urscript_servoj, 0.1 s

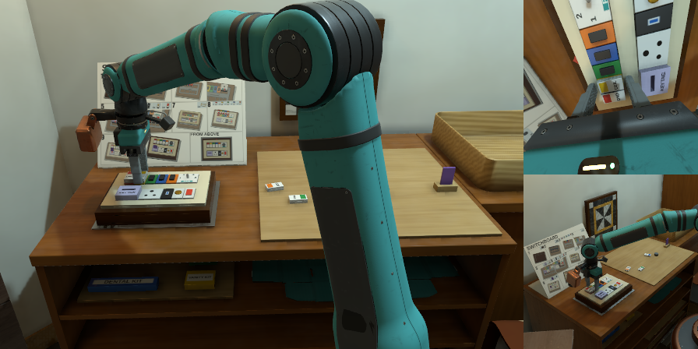R joints -51 13 96 0 71 -48, 511 551 850, 0 1 -100, -99 -15 0, 52. Camera -379 145 1318, 88 11 -46, 12 -99 -1
servoj([-0.8844, 0.2197, 1.6792, 0.0032, 1.2351, -0.8344])
rq_move(134)

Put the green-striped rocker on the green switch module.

servoj([-0.8691, 0.1927, 1.6818, 0.0034, 1.2606, -0.8148])
